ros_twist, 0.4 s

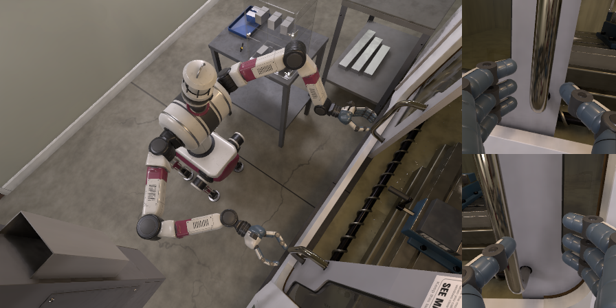R 833 -274 993, 99 6 -10, 6 -100 0, 49, tips 0 -34 145, 23 33 146, 0 33 146, -23 33 146. L 830 486 915, 98 18 -4, 18 -98 0, 45, tips 0 31 145, 23 -31 147, 0 -31 147, -23 -31 147. Camera 840 -355 2054, -36 25 -90, 77 63 -13

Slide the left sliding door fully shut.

right_twist: {linear: {x: 0.000, y: 0.000, z: 0.000}, angular: {x: 0.00, y: 0.00, z: 0.00}}
right_gripper: {position: 0.040}
right_thumb: {thumb_x: 0.000, thumb_y: 0.003, thumb_z: -0.001}
right_index: {index_x: 0.000, index_y: 0.002, index_z: 0.000}
right_middle: {middle_x: 0.000, middle_y: 0.002, middle_z: 0.000}
right_ring: {ring_x: 0.000, ring_y: 0.002, ring_z: 0.000}
left_twist: {linear: {x: 0.076, y: 0.014, z: 0.001}, angular: {x: 0.00, y: 0.00, z: 0.00}}
left_gripper: {position: 0.029}
left_thumb: {thumb_x: 0.000, thumb_y: -0.015, thumb_z: -0.001}
left_index: {index_x: 0.000, index_y: 0.017, index_z: -0.001}
left_middle: {middle_x: 0.000, middle_y: 0.017, middle_z: -0.001}
left_ring: {ring_x: 0.000, ring_y: 0.017, ring_z: -0.001}
